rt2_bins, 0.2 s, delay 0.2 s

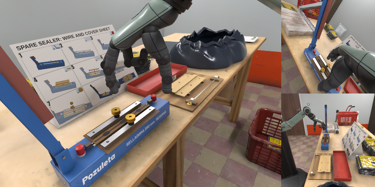R 74 512 193, 0 0 -100, -2 100 0, 95, tips 20 -2 149, 30 111 150, 8 115 150, -13 48 80. Base. Camera -239 407 352, 83 28 -48, 27 -96 -9

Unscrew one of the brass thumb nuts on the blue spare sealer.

0 130 131 124 128 128 100 115 128 134 128 128 123 128 128 122 128 128 128 128 128 128 128
